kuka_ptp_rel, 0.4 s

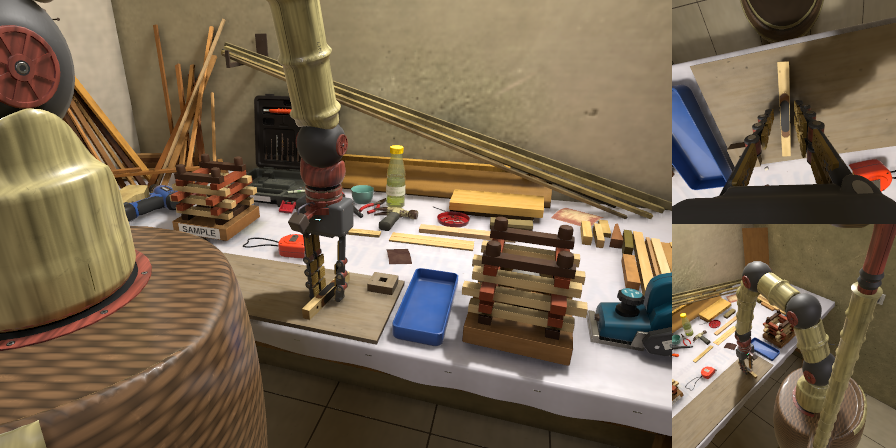R joints 28 27 47 92 -1 14 -2, 454 -222 32, 0 -1 -100, 43 90 0, 34. Torso joints 415. Base. Camera -325 -288 503, 92 6 -40, 5 -100 -3

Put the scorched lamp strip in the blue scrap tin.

PTP_REL {A1 0.00, A2 0.01, A3 -0.06, A4 -0.05, A5 0.01, A6 0.12, A7 -0.01}
GRIP(0.0)
